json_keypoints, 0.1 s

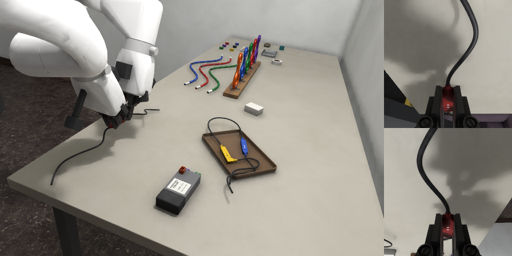R 523 85 81, 25 31 -92, -77 64 0, 13. L 557 125 80, -24 -27 -93, 76 -65 -1, 13. Camera 527 -534 417, 27 82 -50, 96 -26 10
{"right": {"points": [493.1, 47.9, 191.0, 536.1, 74.1, 80.8, 510.6, 95.4, 80.9]}, "left": {"points": [586.3, 157.0, 191.8, 569.6, 113.8, 79.9, 544.3, 135.3, 80.3]}}

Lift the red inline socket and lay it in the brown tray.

{"right": {"points": [494.9, 51.5, 192.4, 533.9, 82.7, 82.8, 518.6, 95.5, 82.8]}, "left": {"points": [582.9, 153.5, 190.5, 560.7, 113.7, 79.0, 545.3, 127.0, 79.2]}}
